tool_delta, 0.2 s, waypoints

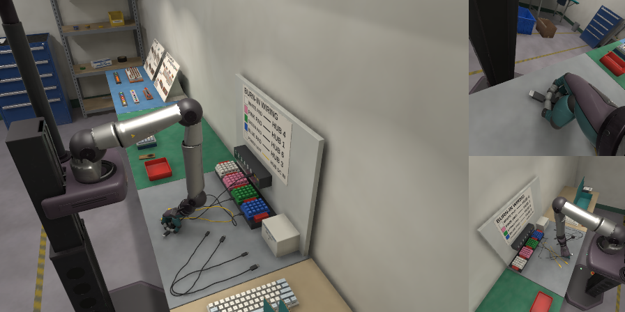R -293 1043 1031, -14 97 -20, -82 0 57, 0, tips 16 40 105, 19 53 107, 6 45 63, -10 43 56, -22 42 51. Base. Camera 1838, -1 54 84, 100 2 0

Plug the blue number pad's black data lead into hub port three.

R499500500500500500501t504517489i503484489m500500501r500500500l501499500 B500500500
